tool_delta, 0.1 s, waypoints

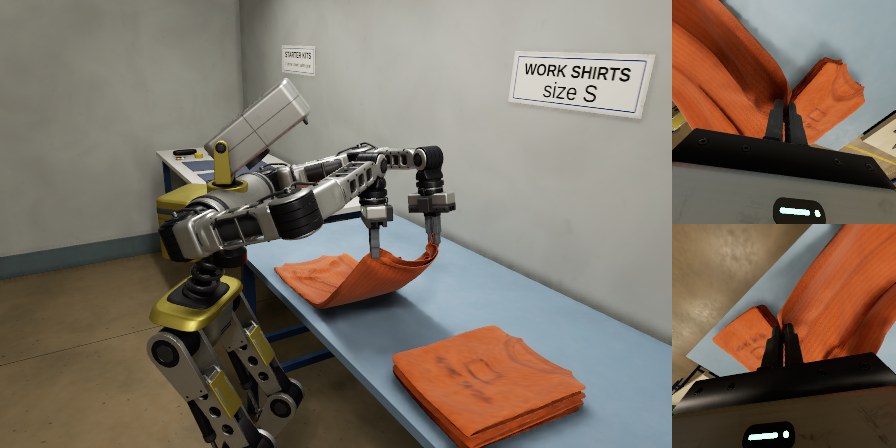R 103 464 1080, 8 99 -15, -7 15 99, 5. L 264 464 1176, 13 97 -20, 78 -22 -59, 5. Base. Camera 724, 1 34 94, 100 -2 0

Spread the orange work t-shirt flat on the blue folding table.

R498498487501500498497 L499502488498499502502 B500500500
